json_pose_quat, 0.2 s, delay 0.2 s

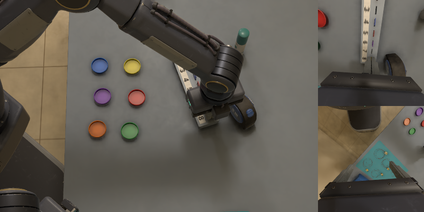R 441 60 1036, 0 0 -100, 0 100 0, 110. L 460 489 792, 0 0 -100, 52 85 0, 1. Camera 634 100 1871, -24 28 -93, 77 64 0
{"right": {"position": [0.441, 0.060, 1.036], "rotation": [0.001, 0.000, -1.000, 0.001], "gripper": 0.110}, "left": {"position": [0.460, 0.489, 0.792], "rotation": [0.001, 0.270, 0.963, -0.002], "gripper": 0.001}}

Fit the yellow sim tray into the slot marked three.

{"right": {"rotation": [0.001, 0.000, -1.000, 0.000]}, "left": {"position": [0.453, 0.493, 0.821], "gripper": 0.000}}
